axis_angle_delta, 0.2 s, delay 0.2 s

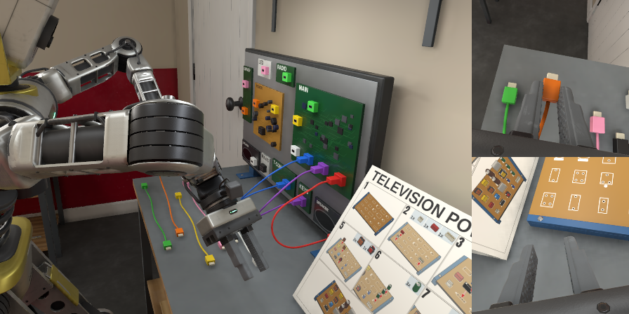R 434 -321 94, 27 -65 -71, -93 -38 0, 30. L 367 287 82, 2 71 -71, 100 -4 -1, 17. Base. Camera 192 -853 524, 33 88 -35, 94 -35 1

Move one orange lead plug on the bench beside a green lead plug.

right position: 0.0 0.0 0.0
left position: -0.1 2.9 -5.6; rotation: 0.07 -0.71 0.70 0.5; gripper: 0.0
base: 0.0 0.0 0.0
